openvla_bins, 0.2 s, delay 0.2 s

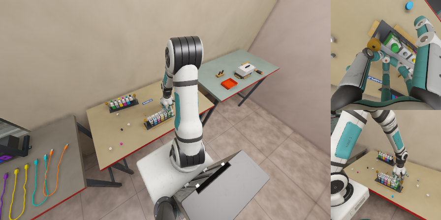R 11 -19 949, 0 58 82, -97 18 -13, 11, tips 0 -14 146, 90 -29 145, 9 11 144, -7 11 144, -95 -31 143. Base. Camera 861, 0 -58 -81

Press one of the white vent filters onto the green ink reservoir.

128 125 125 128 128 128 21 128 127 128 128 128 128 128 129 128 128 129 128 128 128 128 128 128 128
